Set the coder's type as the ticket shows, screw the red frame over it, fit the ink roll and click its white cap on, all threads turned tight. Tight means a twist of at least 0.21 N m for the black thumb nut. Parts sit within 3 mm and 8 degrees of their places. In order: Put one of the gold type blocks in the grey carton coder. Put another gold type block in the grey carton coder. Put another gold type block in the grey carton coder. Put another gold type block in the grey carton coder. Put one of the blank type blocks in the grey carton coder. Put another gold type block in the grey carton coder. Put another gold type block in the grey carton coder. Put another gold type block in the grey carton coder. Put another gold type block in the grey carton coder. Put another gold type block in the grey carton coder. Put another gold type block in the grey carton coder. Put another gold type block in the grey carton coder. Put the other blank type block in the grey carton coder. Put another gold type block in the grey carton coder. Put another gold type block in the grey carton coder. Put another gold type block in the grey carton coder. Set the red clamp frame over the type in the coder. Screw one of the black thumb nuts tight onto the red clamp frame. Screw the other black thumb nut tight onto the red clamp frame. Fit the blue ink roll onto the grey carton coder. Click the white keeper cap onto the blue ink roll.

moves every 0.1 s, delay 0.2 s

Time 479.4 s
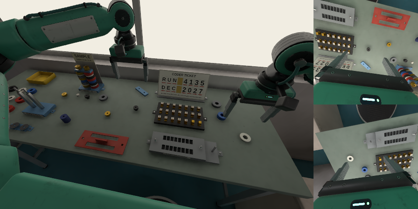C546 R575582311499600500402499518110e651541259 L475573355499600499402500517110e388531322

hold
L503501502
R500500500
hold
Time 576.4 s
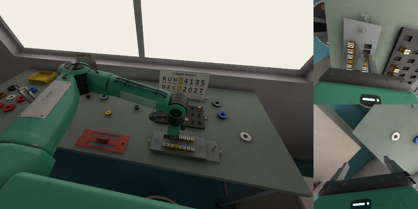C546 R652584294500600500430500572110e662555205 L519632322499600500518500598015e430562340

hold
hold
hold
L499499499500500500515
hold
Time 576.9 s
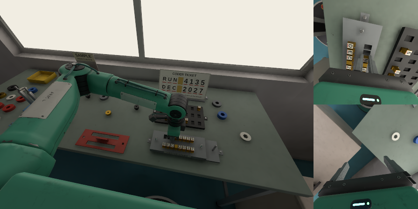C546 R652584294500600500430500572110e662555205 L519633322499600500518500598015e430563340

hold
hold
L499493500
L499482500
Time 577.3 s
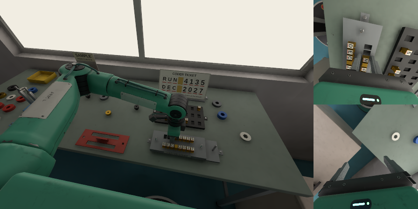C546 R652584294500600500430500572110e662555205 L519633322499600500518500598030e430563340

L498477504
L495479511
L492485523
L489493536e487492499
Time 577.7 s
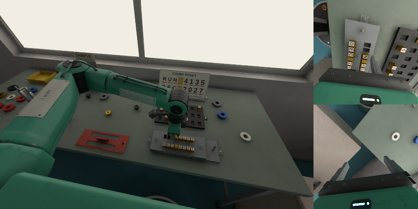C546 R652584294500600500430500572110e662555205 L519627323499600500518500598030e429560340

L487497544e486494498
L485498547501501500500
L485499547
L485499548
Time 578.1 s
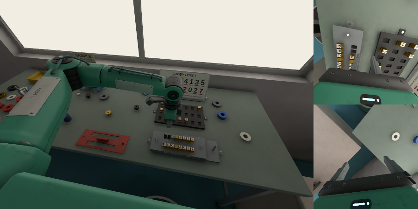C546 R652584294500600500430500572110e662555205 L515623338499600500518501598030e423556339

L486499544
L488501537
L491507527
L494515515
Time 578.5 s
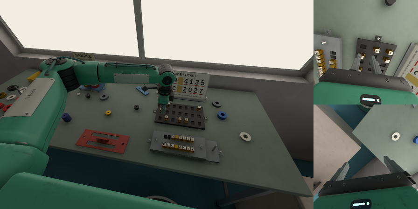C546 R652585294500600500430500572110e662555205 L509623359499600500519501598030e419557339

L497520506e505507501
L499520501
L499514500
L499506499
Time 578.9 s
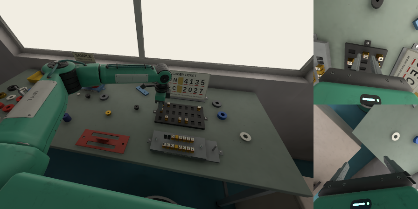C546 R652585294500600500430500572110e662555205 L506629367499600500519500598030e419560339

hold
hold
hold
L499500500500500500479
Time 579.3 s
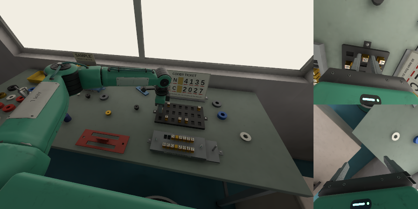C546 R652584294500600500430500572110e662555205 L506633367499600500518500598030e420562339

hold
hold
hold
L499497499
L499486499500500500494
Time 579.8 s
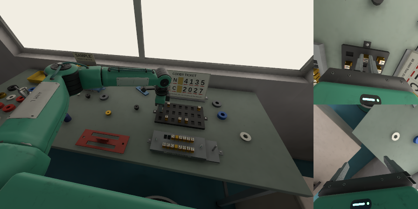C546 R652584294500600500430500572110e662555205 L506633367499600500518500598016e420562339

L499474498
L500471490
L502476480
L505485466
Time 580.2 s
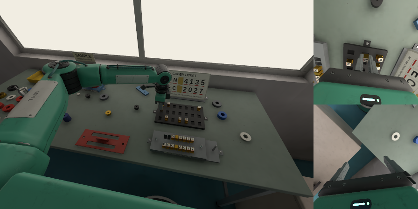C546 R652584294500600500430500572110e662555205 L506628367499600500519500598016e419559338

L506493454e501494500
L507497447e504496501
L508497444e506499501
L508498445e510499502
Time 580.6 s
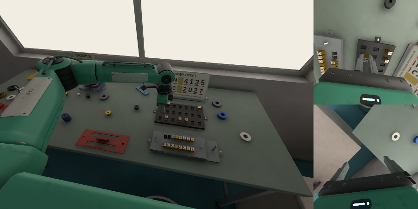C546 R652584294500600500430500572110e662555205 L508621356499600500518500598016e418556338

L507499450
L506505462
L504513474
L503517487
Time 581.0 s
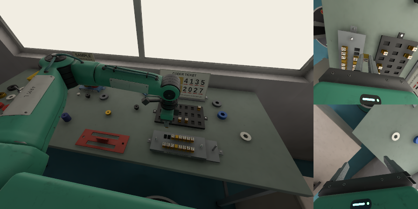C546 R652584294500600500430500572110e662555205 L513620330499600501518499598016e421554339

L502518495
L501511498
L500503499
hold
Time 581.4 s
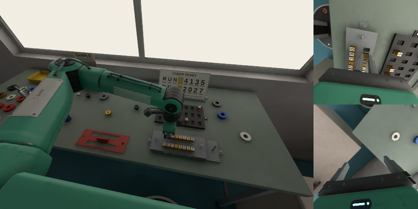C546 R652584294500600500430500572110e662555205 L514627323499600500518500598016e425559340

hold
hold
L499500500
L499501500501500500500
L499503500
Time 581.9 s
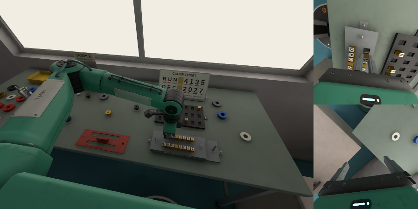C546 R652584294500600500430500572110e662555205 L515628323499600500519500598016e425560340

L499503499
L499503499
L499504499
L499504499
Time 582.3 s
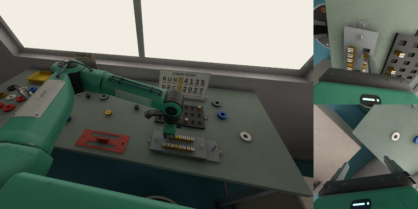C546 R652584294500600500430500572110e662555205 L515630323499600501518499598016e425560340

L499503499
L499503500
L499503500
hold
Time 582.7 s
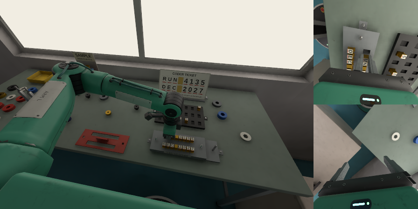C546 R652584294500600500430500572110e662555205 L515632323499600501519499598016e426562340

hold
L499500499500500500515
hold
hold
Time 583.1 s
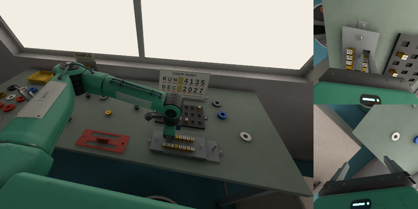C546 R652584294500600500430500572110e662555205 L515633324499600501519499598016e426562340

hold
L499497499
L499487500
L501477502
L508477507
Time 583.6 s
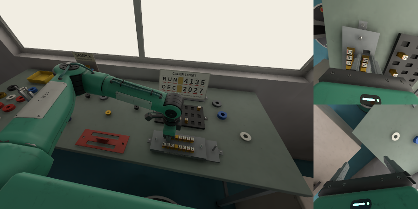C546 R652584294500600500430500572110e662555205 L515633323498600501519499598031e426562340

L516483515e516489502
L526491526e524492503
L534497534
L537499537
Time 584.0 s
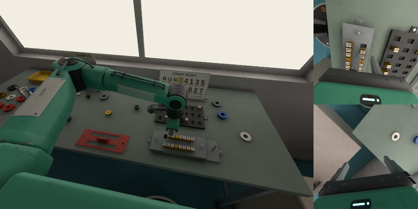C546 R652584294500600500430500572110e662555205 L519624327499600501519499598031e429558340

L538499538
L538499538
L538499538
L538499538e546502494
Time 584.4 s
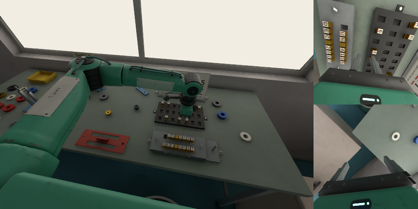C546 R652584294500600500430500572110e661555205 L535623343498600500519500598031e443558341

L538499538e549502491
L535500535e547504488
Re500499502 L529503529
L519511519
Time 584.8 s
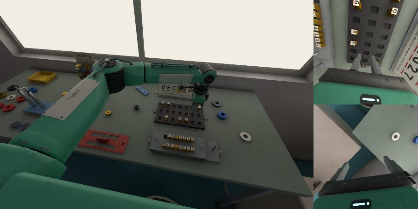C546 R652584294500600500430500572110e661555205 L552623360498600500519500598031e463559338

L510519511
L503521505
L499520500500500499500e506510497
L499511499
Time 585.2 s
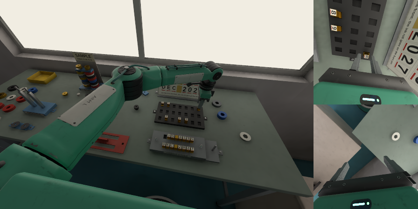C546 R652585294500600500430500572110e661555205 L561627369499600500519500598031e476563333

L499503499
hold
hold
hold
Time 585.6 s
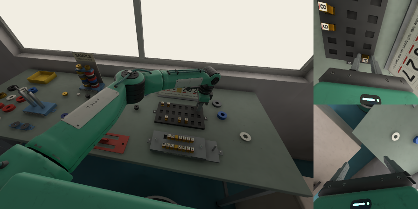C546 R652585294500600500430500572110e661555205 L562634370499600500519500598031e477566333

L499499499500500500479
hold
hold
hold
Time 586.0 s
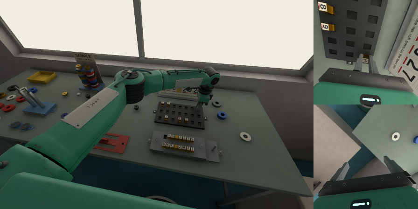C546 R652585294500600500430500572110e661555205 L561634370499600500519500598016e477566333

L499497498
L499485498500500500494
L497473498
L492471493
L484476486
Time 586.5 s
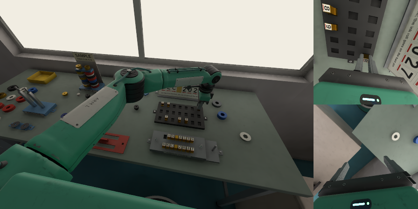C546 R652585294500600500430500572110e661555205 L561630370499600500519500598015e477565333

L472484477e465489511
Re500499502 L463492469e456491512
L457497464
L456499462
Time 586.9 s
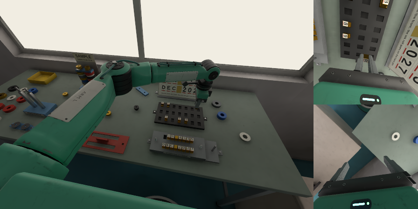C546 R652585294500600500430500572110e661555205 L555622364499600501519500598015e466560337

L456497462
L456498462e458497503
L456497462e460496500
L456498462e460496498
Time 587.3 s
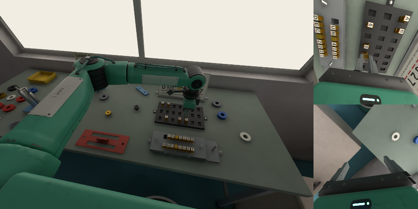C546 R652585294500600500430500572110e661555205 L534621346499600501519499598015e445557341

L457499463
L460500466
L470505473
L482513482
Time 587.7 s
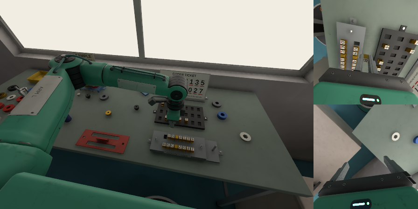C546 R652585294500600500430500572110e662555205 L516620331499600501519499598015e427555340

L493518490
L499519496
L500511499
L499503499
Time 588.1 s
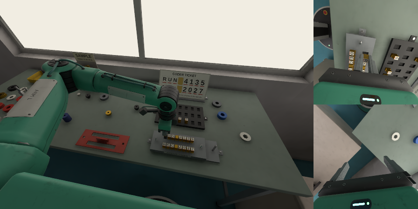C546 R652585294500600500430500572110e662555205 L510627324499600500519500598015e420559339

hold
hold
hold
L499500499
L499501499501499499500
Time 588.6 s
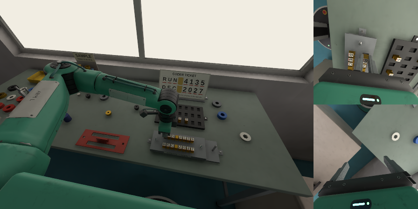C546 R652585294500600500430500572110e662555205 L510629324499600500519500598015e420560339

L498503499
L498504499
L499504499
L499503499
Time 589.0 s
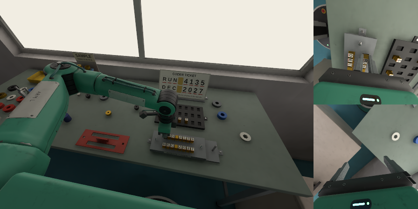C546 R652585294500600500430500572110e662555205 L510630324499600501518499598015e420561339

L499503499
L499504499
L499504499
L499503499
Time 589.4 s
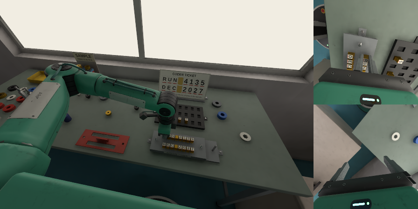C546 R652585294500600500430500572110e662555205 L510632324499600501518499598015e420562339

hold
hold
hold
L499499499500500500515
hold
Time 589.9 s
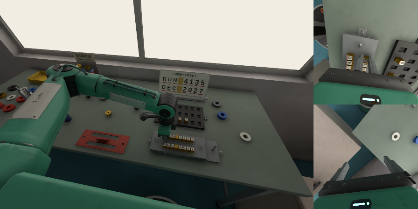C546 R652585294500600500430500572110e662555205 L510633324499600501518499598015e420563339

hold
hold
L498493500e501494500
L498482500e499487501
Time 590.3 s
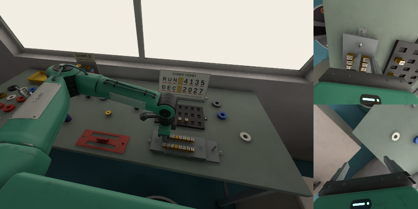C546 R652585294500600500430500572110e662555205 L510633324499600501518499598030e420563339

Re500502502 L493472499e493483499
L486465498
L474467499
L462479498
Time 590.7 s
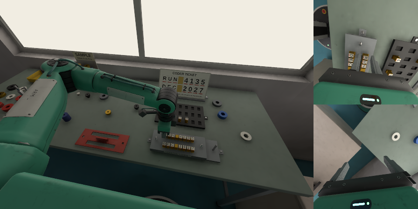C546 R652584294500600500430500572110e662555205 L510627324499600501518499598030e419557339

L454487498
L450495497
L449499497e449496475
L449500498
